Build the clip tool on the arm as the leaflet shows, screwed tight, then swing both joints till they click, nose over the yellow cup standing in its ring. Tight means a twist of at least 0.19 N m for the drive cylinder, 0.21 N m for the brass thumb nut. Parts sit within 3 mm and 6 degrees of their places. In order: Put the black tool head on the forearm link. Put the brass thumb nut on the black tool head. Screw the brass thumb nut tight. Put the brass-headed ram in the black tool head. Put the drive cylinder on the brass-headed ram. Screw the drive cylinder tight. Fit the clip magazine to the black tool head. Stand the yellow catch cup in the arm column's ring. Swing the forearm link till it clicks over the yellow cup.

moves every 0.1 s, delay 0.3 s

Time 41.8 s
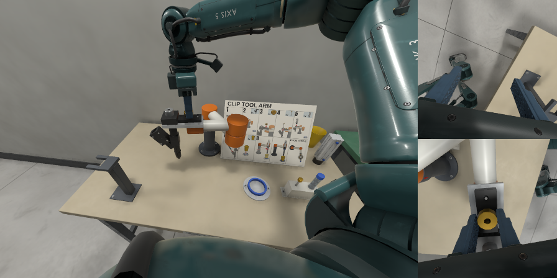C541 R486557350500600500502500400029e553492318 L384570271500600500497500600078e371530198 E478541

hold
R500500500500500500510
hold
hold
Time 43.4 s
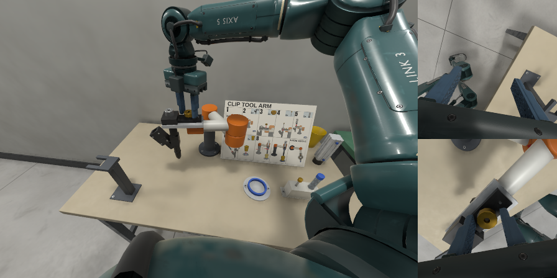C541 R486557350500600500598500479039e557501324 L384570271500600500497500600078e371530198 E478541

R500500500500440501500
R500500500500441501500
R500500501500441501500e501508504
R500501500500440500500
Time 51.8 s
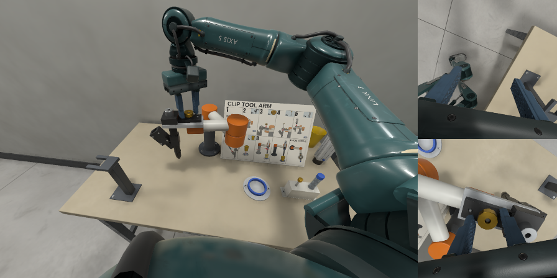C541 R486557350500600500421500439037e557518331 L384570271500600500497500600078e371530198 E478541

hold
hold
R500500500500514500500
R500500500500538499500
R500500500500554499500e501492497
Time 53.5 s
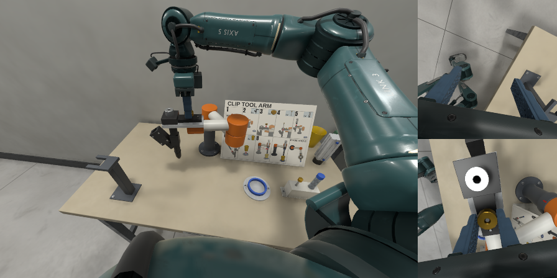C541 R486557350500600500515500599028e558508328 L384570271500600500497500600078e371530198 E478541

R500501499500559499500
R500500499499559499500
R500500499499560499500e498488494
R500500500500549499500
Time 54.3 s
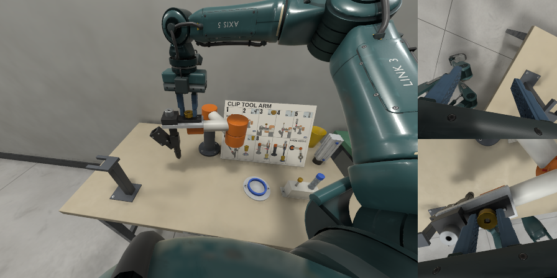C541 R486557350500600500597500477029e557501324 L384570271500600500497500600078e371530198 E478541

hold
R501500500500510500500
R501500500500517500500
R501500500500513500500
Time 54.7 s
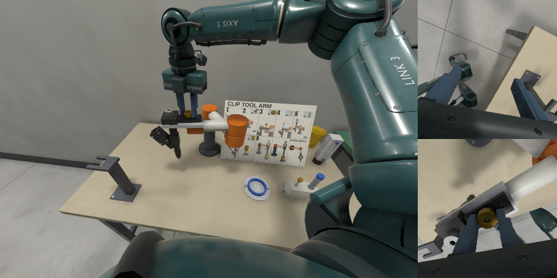C541 R486557350500600500595500470029e557500324 L384570271500600500497500600078e371530198 E478541

hold
hold
R501500500500501499510
hold
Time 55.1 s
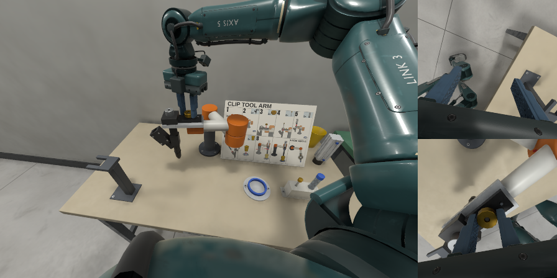C541 R486557350499600500589501455029e557500323 L384570271500600500497500600078e371530198 E478541

hold
hold
hold
hold
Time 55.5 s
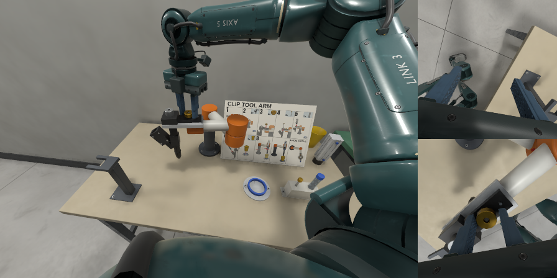C541 R486557350500600500589500454039e556500323 L384570271500600500497500600078e371530198 E478541

R500486501
R503473499
R517476491500501501500
R533489483500503501500
R546501479500504501500
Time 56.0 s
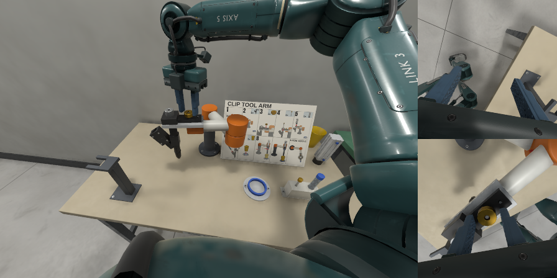C541 R487552350500600500589500454039e557498322 L384570271500600500497500600078e371530198 E478541

R553510477500504500497e556503485
R556517477500504500500
R557521478500505500500
R557525481499505500500
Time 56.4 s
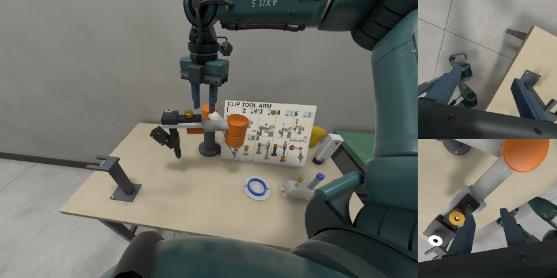C541 R505551341499600501586502449039e577497317 L384570271500600500497500600078e371530198 E478541

R556528483499504499500
R555530486499504499500
R555532488500505499500
R555534490500505499500
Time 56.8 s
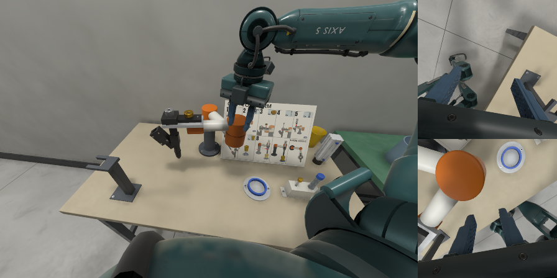C541 R529561332498600501583502444036e601508308 L384570271500600500497500600078e371530198 E478541

R554535492499505500500
R553536495499505499500
R553538496500506499500e521554455
R553537498500506499500e515542452
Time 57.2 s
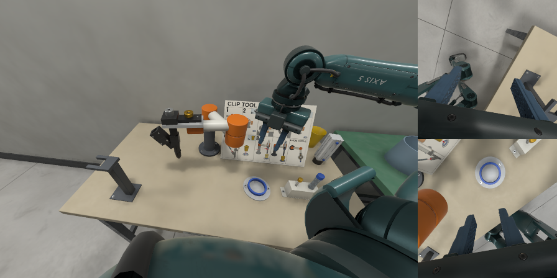C541 R552575328497600501578503438036e620532294 L384570271500600500497500600078e371530198 E478541

R554536499499506498500e511527453
R549532500500506498500
R543529499500506498500
R533525499500505498500
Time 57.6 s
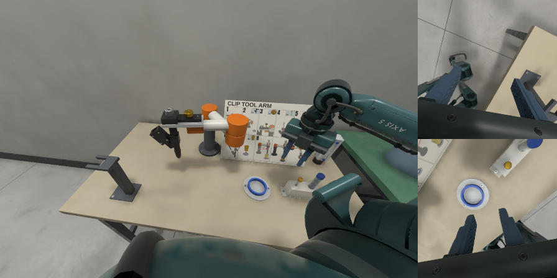C541 R575591327498600500572502431036e627551274 L384569271500600500497500600078e371530198 E478541

R523520499499504498500
R512512499
R505504500
Re499504500
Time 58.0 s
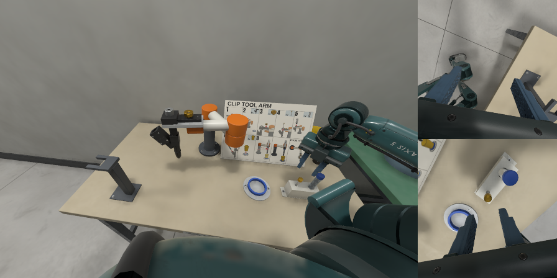C541 R590602326500600499567500426036e628555263 L384570271500600500497500600078e371530198 E478541

hold
hold
R498510501
R496521503501500501500
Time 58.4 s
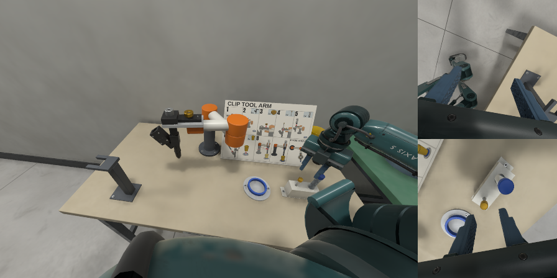C541 R591603326500600499567499426036e628556262 L384570271500600500497500600078e371530198 E478541

R497525503
R498523502
R499519501
R500515500
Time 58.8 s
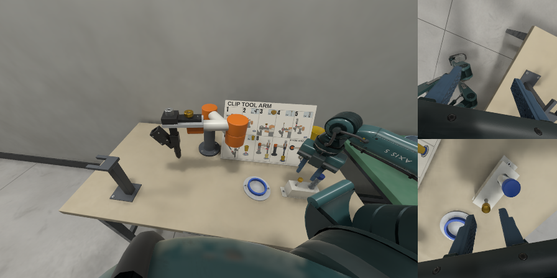C541 R590610327499600500567500426036e628555262 L384570271500600500497500600078e371530198 E478541

R500508499
hold
hold
R500500500500501500464
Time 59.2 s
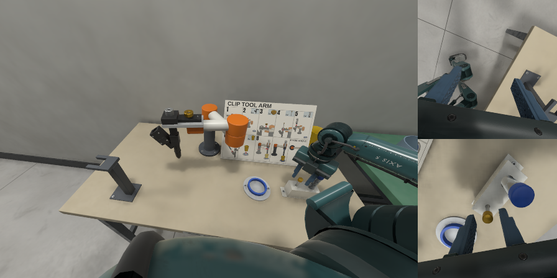C541 R589616327500600500567500426036e628554263 L384570271500600500497500600078e371530198 E478541

hold
hold
hold
hold
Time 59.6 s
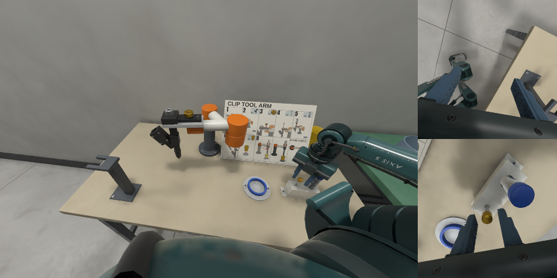C541 R589616327500600500566500425019e628554263 L384570271500600500497500600078e371530198 E478541

hold
R500498501
R500492501
R500484500
R500476500
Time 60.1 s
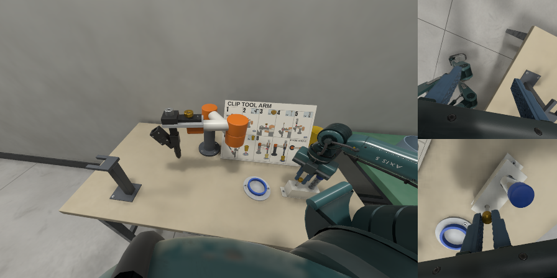C541 R589616327500600500566500425014e628554263 L384570271500600500497500600078e371530198 E478541

R500470500
R500467500e499501503
R500468500e499503504
R500481500
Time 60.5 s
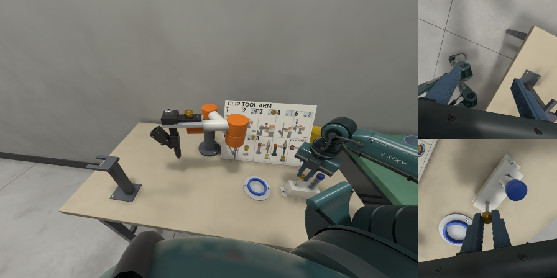C541 R589608327499600500566501425014e629554263 L384570271500600500497500600078e371530198 E478541

R500494500
hold
hold
R489490500498499500500
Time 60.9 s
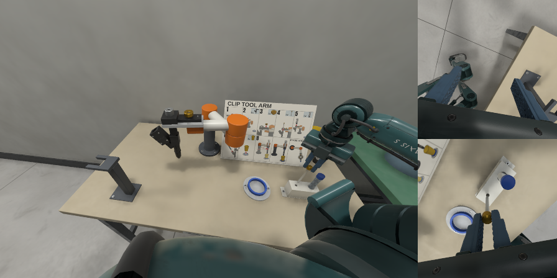C541 R589597327499600500566501425014e628554264 L384570271500600500497500600078e371530198 E478541

R476480500496499500500
R464475502495498500500
R456474503496498500500
R451470504497498500500
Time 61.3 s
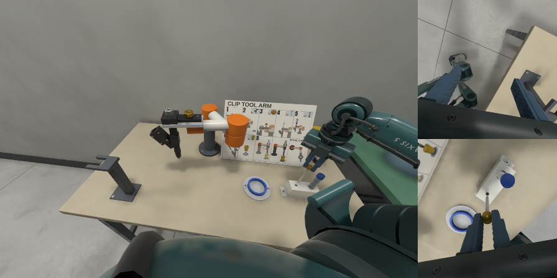C541 R584593327500600497567498426014e628552269 L384569271500600500497500600078e371530198 E478541

R450467506498497500500
R450464507499497501500
R450463508499498501500e474463542
R451462509500498501500e469460538
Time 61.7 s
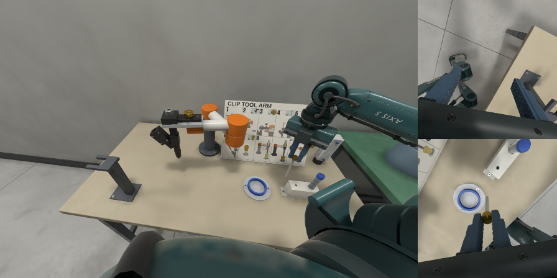C541 R564580329501600493569494428014e623539289 L384569271500600500497500600078e371530198 E478541

R452462509500498501500
R452463509500498501500
R452463510500498500500
R451463510500498500500
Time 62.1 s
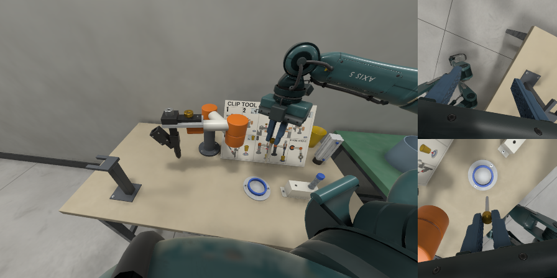C541 R545566333500600492572495430014e610523306 L384570271500600500497500600078e371530198 E478541

R451463510501498501500
R451464511501498501500
R450465511501497501500e449472510
R449467511
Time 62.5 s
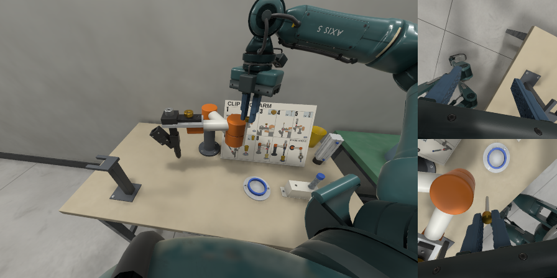C541 R524549337500600492574494433014e590509317 L384570271500600500497500600078e371530198 E478541

R448469511502498500500
R448471512502498500500
R448474512503498500500
R452479511
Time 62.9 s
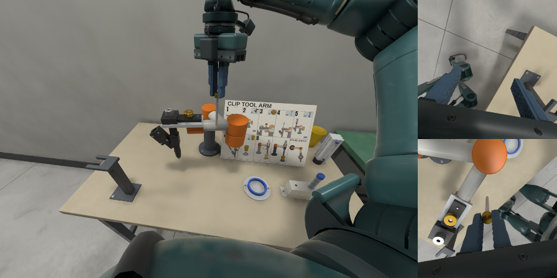C541 R499532342500600493576495435014e567498321 L384569271500600500497500600078e371530198 E478541

R457485510503499501500
R465494508504499501500
R474500507504499500500
R487502505503499500500
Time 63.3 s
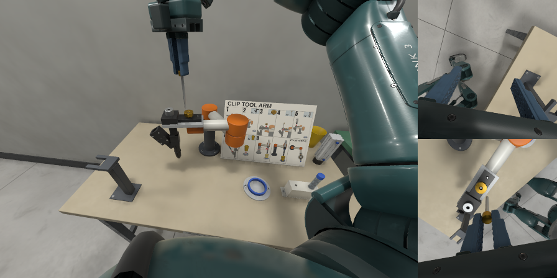C541 R478523347500600496578497437014e542494319 L384569271500600500497500600078e371530198 E478541

hold
hold
hold
R500508500
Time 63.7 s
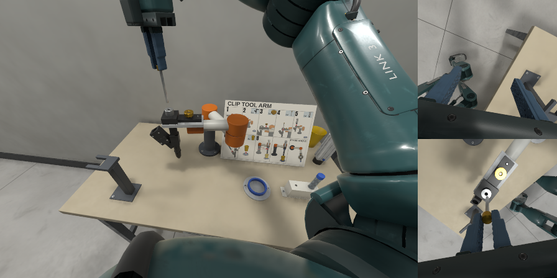C541 R471523349501600500579500438014e534495317 L384570271500600500497500600078e371530198 E478541

R500514501
R501512502
R501506501
R500504500
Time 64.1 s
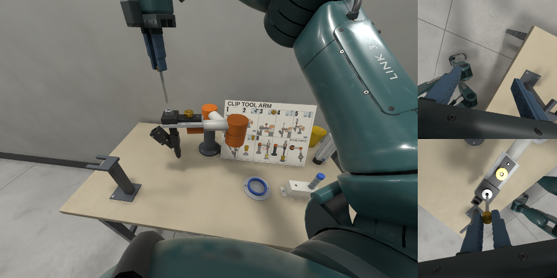C541 R471525349500600500579500438014e535496319 L384569271500600500497500600078e371530198 E478541

R500504500
R500504500
R500504500
hold
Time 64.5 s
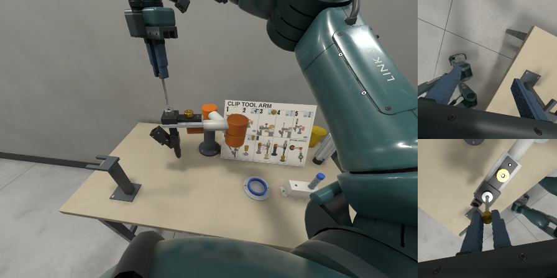C541 R471528349500600500579500438014e536497320 L384569271500600500497500600078e371530198 E478541

R500501500
hold
hold
R500509500
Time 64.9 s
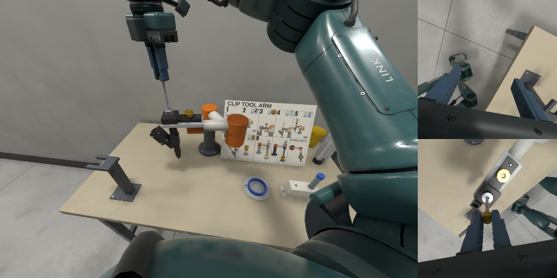C541 R471530349500600500579500438014e536497320 L384569271500600500497500600078e371530198 E478541

R500519500
R501527500
R500529500
R500530500
R500528500
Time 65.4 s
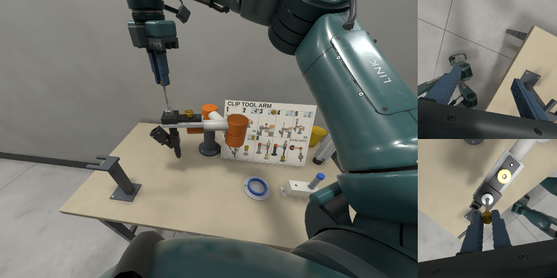C541 R471537349500600500579500438014e539499322 L384569271500600500497500600078e371530198 E478541

R500523500
R500516500
R500508500
R500502500
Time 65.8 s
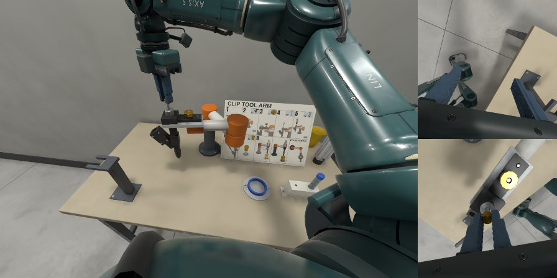C541 R471548349500600500579500438014e541504325 L384569271500600500497500600078e371530198 E478541

hold
hold
R500500500500500500522
hold
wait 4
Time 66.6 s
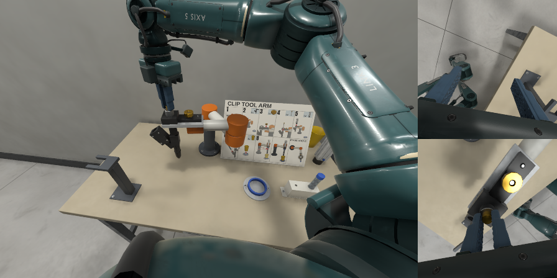C541 R471551349500600500579500438014e542505325 L384569271500600500497500600078e371530198 E478541

hold
hold
hold
hold
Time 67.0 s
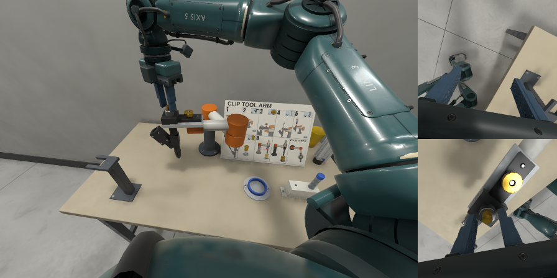C541 R471551349500600500579500438036e542505325 L384569271500600500497500600078e371530198 E478541

R500486500
R503472500
R516472501500498500500
R531481503500497500500e527490498
R547493507500496500500e543495500
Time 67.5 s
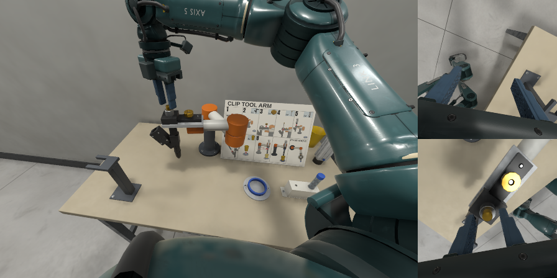C541 R472545349500600500578500438036e541502324 L384569271500600500497500600078e371530198 E478541

R556502507500496500500
R560509507499496500500
R560511507499496500539
R560513508500496499500
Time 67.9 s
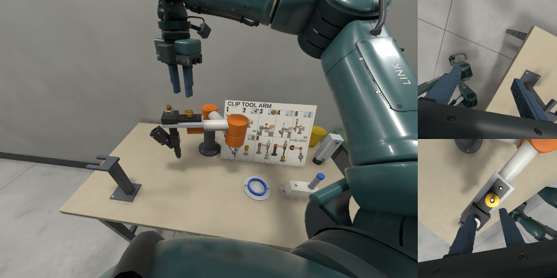C541 R493541352500600501582501443036e559501324 L384570271500600500497500600078e371530198 E478541

R559513508500496499500
R559514507500496500500
R559515507500496500500
R559516507500496499500e541518482
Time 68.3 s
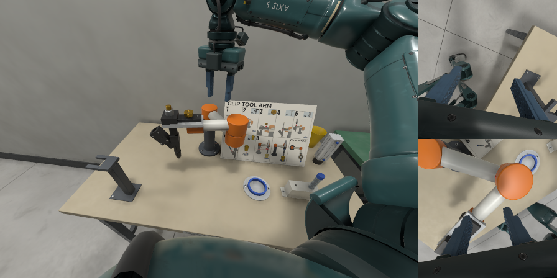C541 R519547355500600500586500448062e582507321 L384569271500600500497500600078e371530198 E478541

R559517507499496499500e537517480
R559516507500496500500
R559517508500496500500
R558517508500496499500
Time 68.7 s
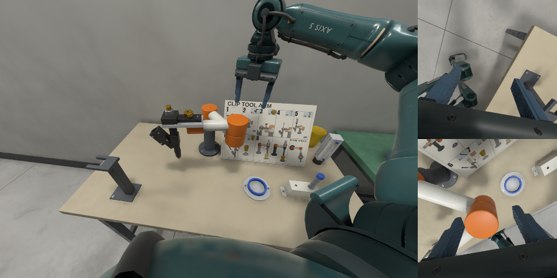C541 R542553357500600500588500453075e600516313 L384570271500600500497500600078e371530198 E478541

R558517507500497499500
R558517507500497500500
R558518508500496500500
R558519508500496499500
